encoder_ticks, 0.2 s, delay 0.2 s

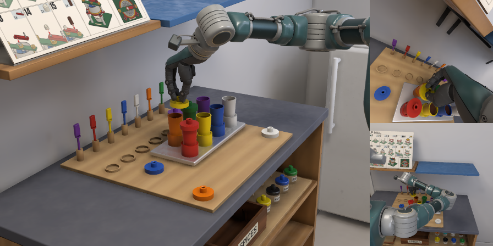R joints 74 38 -72 106 40 -95 79, 597 -108 169, 5 0 -100, 94 -34 5, 7, tips 15 35 124, 24 55 125, 7 58 125, -10 43 56, -22 42 51. Torso joints 691. Base. Camera -54 961 613, 47 -79 -38, -86 -50 -2
2892,2482,1232,3256,2507,969,2951,7,15,35,124,24,55,125,7,58,125,-10,43,56,-22,42,51,691,0,0,2048

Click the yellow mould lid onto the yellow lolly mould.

2854,2641,1241,3368,2548,1077,2864,0,16,46,120,22,49,123,6,53,123,-10,43,56,-21,41,51,691,0,0,2048
